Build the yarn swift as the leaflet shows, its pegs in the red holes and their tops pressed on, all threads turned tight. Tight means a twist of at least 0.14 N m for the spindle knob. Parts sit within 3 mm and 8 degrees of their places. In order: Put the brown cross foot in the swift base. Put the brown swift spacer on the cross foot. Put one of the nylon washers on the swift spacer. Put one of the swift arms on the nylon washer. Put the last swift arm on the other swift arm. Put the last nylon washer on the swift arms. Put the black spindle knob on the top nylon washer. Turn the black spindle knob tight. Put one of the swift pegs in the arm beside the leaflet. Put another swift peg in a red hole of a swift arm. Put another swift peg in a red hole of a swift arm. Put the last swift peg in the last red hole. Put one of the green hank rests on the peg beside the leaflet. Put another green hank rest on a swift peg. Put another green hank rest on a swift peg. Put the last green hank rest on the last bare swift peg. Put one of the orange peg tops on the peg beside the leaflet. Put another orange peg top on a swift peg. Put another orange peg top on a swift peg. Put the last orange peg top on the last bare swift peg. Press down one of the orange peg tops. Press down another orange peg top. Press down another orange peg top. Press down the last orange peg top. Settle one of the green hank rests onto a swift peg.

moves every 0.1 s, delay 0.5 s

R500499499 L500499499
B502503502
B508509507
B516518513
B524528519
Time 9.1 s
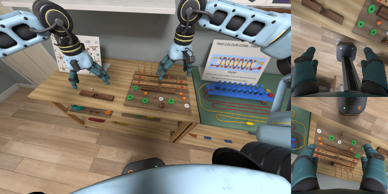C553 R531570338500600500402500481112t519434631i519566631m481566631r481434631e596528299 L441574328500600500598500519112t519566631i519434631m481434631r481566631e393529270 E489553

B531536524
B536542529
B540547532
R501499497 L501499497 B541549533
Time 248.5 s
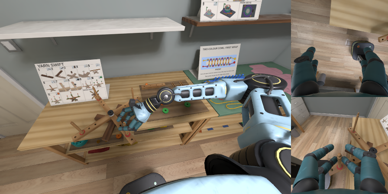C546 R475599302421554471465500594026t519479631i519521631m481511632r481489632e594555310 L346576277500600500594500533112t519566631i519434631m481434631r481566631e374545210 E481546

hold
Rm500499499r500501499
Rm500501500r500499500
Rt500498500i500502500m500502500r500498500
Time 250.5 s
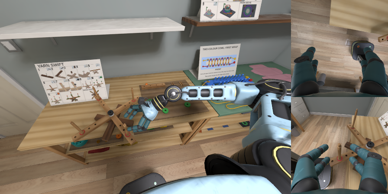C546 R486597307421554472467500594051t519466631i519533631m481534631r481466631e603555302 L346576277500600500594500533112t519566631i519434631m481434631r481566631e374545210 E481546

R515509565500518499500e494501507
R514509565500518498500e491502510
R514509565501518498500e490500512
R514510564501518498500
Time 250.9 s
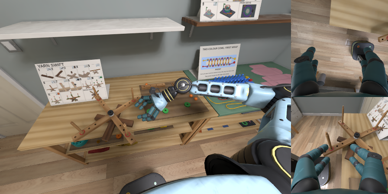C546 R495597324418555484481500598051t519466631i519534631m481534631r481466631e607555296 L346576277500600500594500533112t519566631i519434631m481434631r481566631e374545210 E481546

R513512563501518499500
R512518558500518499500
R510528551500518499500
R508539541501517498500
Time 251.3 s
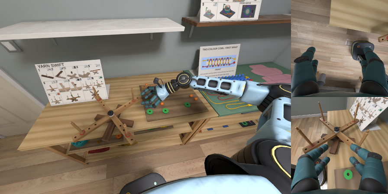C546 R500600346417556500500501600051t519466631i519534631m481534631r481466631e605555299 L346576277500600500594500533112t519566631i519434631m481434631r481566631e374545210 E481546

R506550530501516498500
R505552519501514498500
R503548510501510499500
R502537504
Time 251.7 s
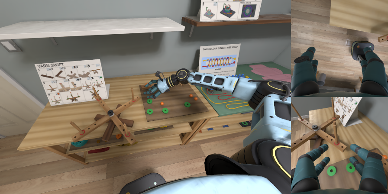C546 R504606366419557516520501598051t519466631i519534631m481534631r481466631e600557304 L346576277500600500594500533112t519566631i519434631m481434631r481566631e374545210 E481546

R501527500500503500500
R501517499
hold
R500503499
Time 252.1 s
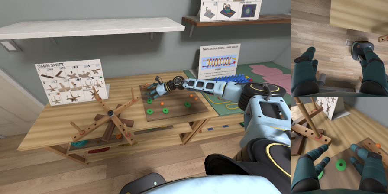C546 R506622375424558528535501594052t519466631i519534631m481534631r481466631e596562306 L346576277500600500594500533112t519566631i519434631m481434631r481566631e374545210 E481546

hold
hold
hold
hold
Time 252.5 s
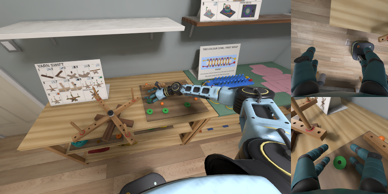C546 R506629375424558530537501593052t519466631i519534631m481534631r481466631e595566307 L346576277500600500594500533112t519566631i519434631m481434631r481566631e374545210 E481546

hold
hold
R500498500
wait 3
R501509499501500500500
R501518499
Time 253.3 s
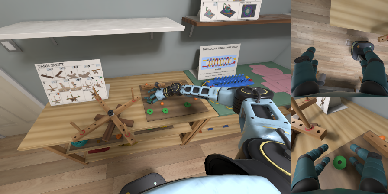C546 R506629375424558530538501593052t519466631i519534631m481534631r481466631e595566307 L346576277500600500594500533112t519566631i519434631m481434631r481566631e374545210 E481546

R501523498
R501520499
R501513499
R501506499
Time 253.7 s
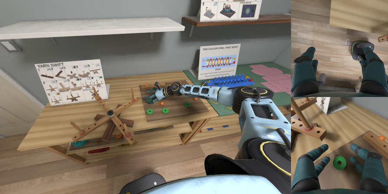C546 R506631376424558530537500593052t519466631i519534631m481534631r481466631e594566307 L346576277500600500594500533112t519566631i519434631m481434631r481566631e374545210 E481546

hold
hold
hold
hold
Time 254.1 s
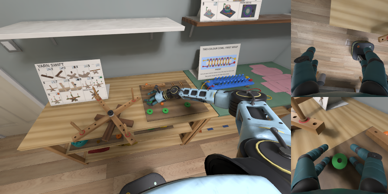C546 R506637375424558530537500593052t519466631i519534631m481534631r481466631e593570307 L346576277500600500594500533112t519566631i519434631m481434631r481566631e374545210 E481546

Rm500489500r500511500
hold
Rm500490500
Rm500494500r500506500
Rm500490500r500509500
Rm500488499r500512499
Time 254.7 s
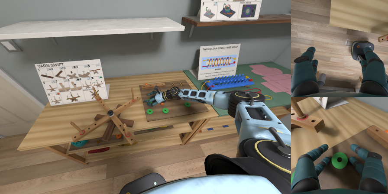C546 R506637375424558531537500593052t519466631i519534631m481533631r481468631e593571307 L346576277500600500594500533112t519566631i519434631m481434631r481566631e374545210 E481546

Rm500486498r500513498
Rm500484496r500516496
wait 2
R500493500
R500486500
R500475500e504482502
R500467499
R497454498501501500500
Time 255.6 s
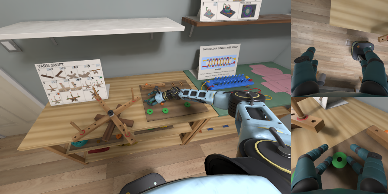C546 R506637375425558531538500593052t519466631i519534631m481526633r481474632e593571307 L346576277500600500594500533112t519566631i519434631m481434631r481566631e374545210 E481546

R495445498
R490437497500502500500
R485436497
R478436496500502500500
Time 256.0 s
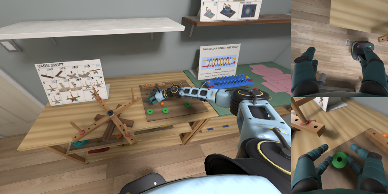C546 R506631375425558531538500593052t519466631i519534631m481526633r481474632e594566307 L346576277500600500594500533112t519566631i519434631m481434631r481566631e374545209 E481546

R472439495500502500500e490466507
R464444494500503500500
R457449493
R451456492500502500500
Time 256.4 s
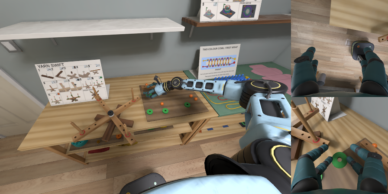C546 R503612375425558533540499592052t519466631i519534631m481526633r481474632e597555307 L346576277500600500594500533112t519566631i519434631m481434631r481566631e374545209 E481546

R446462491500502500500
R442468490500503501500
R439472490e449470514
R437478490500502501500e445472511
